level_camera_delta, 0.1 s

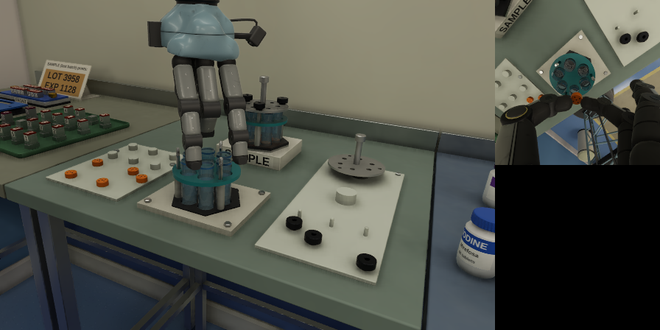R -68 166 539, -1 100 0, 38 0 -93, 12, tips 0 -20 158, 30 99 175, 0 15 160, -30 95 177. Camera 295, 2 37 93, 100 -4 0

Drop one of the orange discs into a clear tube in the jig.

R514523487500497500488t500504497i500497501m500492496r500500500
